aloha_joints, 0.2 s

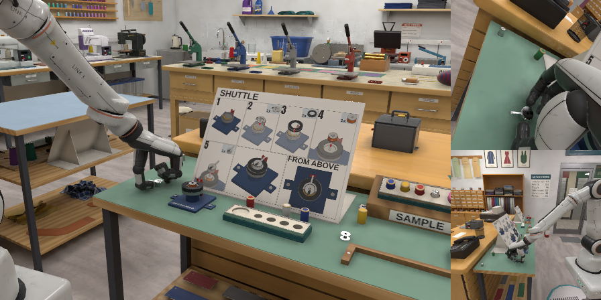R joints 1 7 127 -68 23 78, 599 -62 -2, 4 -2 -100, 86 -50 5, 18, tips 23 39 154, 24 95 156, 9 62 105, -14 57 94, -31 56 84. Torso joints 424. Camera -317 -595 447, 89 33 -31, 35 -94 2
[0.020, 0.120, 2.223, -1.194, 0.409, 1.364, 0.13, 0.023, 0.039, 0.154, 0.024, 0.095, 0.156, 0.009, 0.062, 0.105, -0.014, 0.057, 0.094, -0.031, 0.056, 0.084, 0.424]

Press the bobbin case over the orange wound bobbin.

[0.020, 0.123, 2.227, -1.213, 0.408, 1.386, 0.14, 0.024, 0.039, 0.155, 0.024, 0.094, 0.156, 0.009, 0.062, 0.105, -0.014, 0.058, 0.093, -0.030, 0.056, 0.084, 0.424]
